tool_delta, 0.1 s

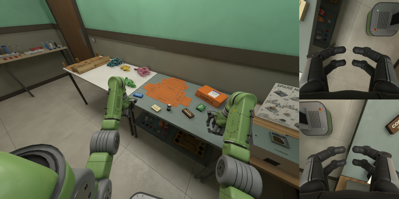R 381 565 353, -17 99 4, 23 0 97, 14, tips 18 -15 130, 18 15 130, -18 15 130, -18 -15 130. L -142 563 478, 17 98 -4, -24 0 -97, 14, tips 18 15 130, 18 -15 131, -18 -15 131, -18 15 131. Base. Head 14 42. Camera 711, 0 67 75, 100 0 0

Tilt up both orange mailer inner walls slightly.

R499500500500500500501t500500500i500500500m500500500r500500500 L501500500500500500499t500499499i500500500m500500500r500500500 B510507495
